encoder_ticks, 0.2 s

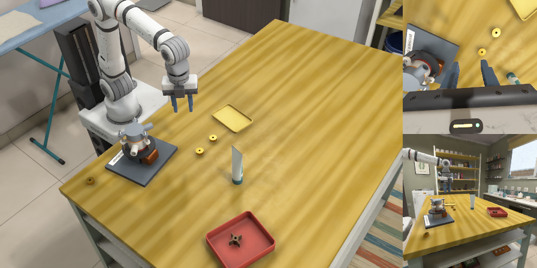R joints 7 7 94 0 78 44, 516 -60 190, 1 -1 -100, 78 62 0, 40. Torso joints 459. Camera 1236 -738 1025, -49 52 -70, 77 63 -7
2132,2132,3115,2044,2940,2550,40,459

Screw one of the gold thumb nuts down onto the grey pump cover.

2077,2174,3121,2045,2891,2383,40,459
